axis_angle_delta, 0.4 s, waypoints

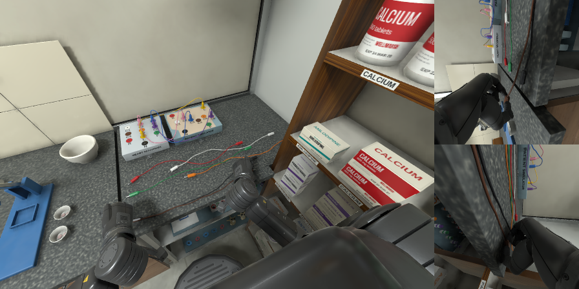R 355 -292 2, 12 -74 -67, 99 10 7, 2, tips 17 34 105, 18 58 107, 7 43 72, -10 40 64, -22 39 58. L 334 208 38, 32 67 -67, -93 37 -8, 2, tips 17 -34 106, 18 -58 108, 6 -45 64, -10 -43 56, -22 -42 51. Base. Camera 63 -29 571, 62 -25 -74, -37 -93 0

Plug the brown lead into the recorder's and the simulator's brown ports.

right position: 0.0 0.0 -0.1; rotation: 0.43 0.85 -0.30 0.1; gripper: 0.0; thumb: 0.2 0.8 -0.3; index: 0.2 -0.9 -0.4; middle: 0.0 0.0 -0.4; ring: 0.0 0.0 -0.4; little: 0.1 0.1 -0.4
left position: 0.0 0.0 0.0; gripper: 0.1; thumb: 0.0 -0.4 -0.2; index: 0.1 0.4 -0.2; middle: 0.0 0.0 -0.1; ring: 0.0 0.0 0.0; little: 0.0 0.0 0.0
base: 0.0 0.0 0.0
